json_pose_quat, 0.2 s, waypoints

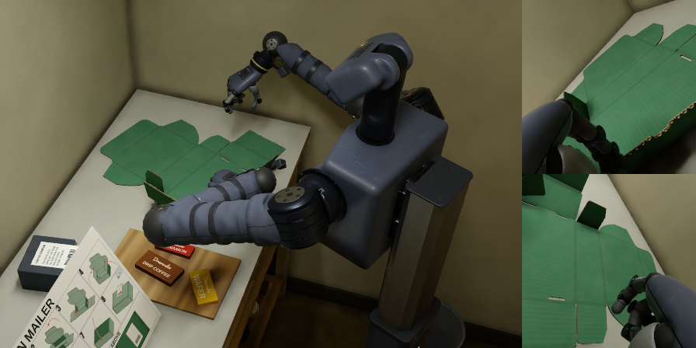R 626 -254 132, 0 0 -100, 43 90 0, 39, tips 15 10 115, 15 84 116, 6 44 75, -10 40 66, -21 39 60. L 464 5 60, 22 -1 -98, -98 3 -22, 0, tips 15 -36 123, 22 -49 125, 7 -48 123, -10 -42 56, -22 -41 51. Base. Camera -499 1075 1486, 45 -58 -68, -76 -64 4
{"right": {"position": [0.626, -0.254, 0.132], "rotation": [0.002, -0.223, -0.975, -0.002], "gripper": 0.039, "thumb": [0.015, 0.010, 0.115], "index": [0.015, 0.084, 0.116], "middle": [0.006, 0.044, 0.075], "ring": [-0.010, 0.040, 0.066], "little": [-0.021, 0.039, 0.060]}, "left": {"position": [0.464, 0.005, 0.060], "rotation": [0.076, -0.692, 0.713, -0.080], "gripper": 0.000, "thumb": [0.015, -0.036, 0.123], "index": [0.022, -0.049, 0.125], "middle": [0.007, -0.048, 0.123], "ring": [-0.010, -0.042, 0.056], "little": [-0.022, -0.041, 0.051]}, "base": [0.000, 0.000, 0.000]}

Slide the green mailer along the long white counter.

{"right": {"middle": [0.006, 0.044, 0.074], "ring": [-0.009, 0.040, 0.066]}, "left": {"position": [0.463, 0.033, 0.059], "rotation": [0.068, -0.654, 0.749, -0.081], "thumb": [0.019, -0.064, 0.109], "index": [0.019, -0.033, 0.117], "middle": [0.005, -0.038, 0.117], "ring": [-0.010, -0.042, 0.057]}}
